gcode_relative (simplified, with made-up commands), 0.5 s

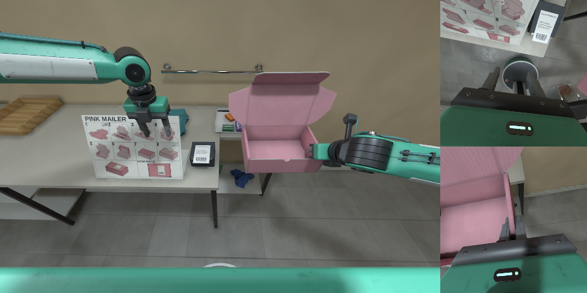R 516 -335 248, 69 0 -72, 0 -100 0, 9. L 530 203 322, 1 0 -100, 0 -100 0, 60. Base. Head 0 47. Camera 134 -3 680, 68 0 -73, 0 -100 0

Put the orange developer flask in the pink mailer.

T1 G91 G1 X0.0 Y0.1 Z0.0 A0.0 B0.0 C0.0 S0.0
T2 G91 G1 X0.0 Y0.3 Z-0.1
M100 (base) 0.0 -92.7 0.0
